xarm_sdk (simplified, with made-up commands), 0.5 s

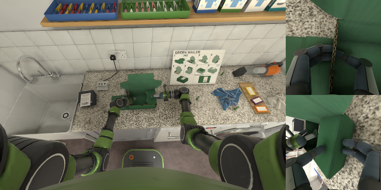R 562 -87 65, 25 72 -65, 33 -70 -64, 41, tips 0 -29 130, 12 29 130, -12 29 131. L 583 114 11, 64 5 -77, 6 -100 -1, 0, tips 0 7 127, 12 -8 129, -12 -9 128. Base. Head 0 60. Camera 96 -2 895, 50 0 -86, 0 -100 0
right.set_servo_cartesian([561.6, -87.5, 65.1, -135.5, -24.3, 3.4])
right.set_gripper_position(277)
right.move_thumb(0.0, -29.2, 129.5)
right.move_index(11.5, 29.2, 130.4)
right.move_middle(-11.5, 28.6, 130.7)
left.set_servo_cartesian([583.2, 114.0, 10.6, -179.5, -39.8, 3.4])
left.set_gripper_position(0)
left.move_thumb(0.0, 6.6, 127.3)
left.move_index(11.5, -8.3, 129.3)
left.move_middle(-11.5, -8.8, 128.2)
base.move(0.0, 0.0, 0.0)
head.move(-0.1, 59.9)

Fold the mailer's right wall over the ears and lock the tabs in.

right.set_servo_cartesian([565.8, -81.9, 41.0, -157.2, -23.9, 3.3])
right.set_gripper_position(265)
right.move_thumb(0.0, -28.7, 129.6)
right.move_index(11.5, 26.2, 130.4)
right.move_middle(-11.5, 27.3, 130.7)
left.set_servo_cartesian([581.4, 113.7, -3.0, -179.9, -40.2, 3.6])
left.set_gripper_position(4)
left.move_thumb(0.0, 1.3, 124.7)
left.move_index(11.5, -3.2, 127.4)
left.move_middle(-11.5, -2.8, 127.6)
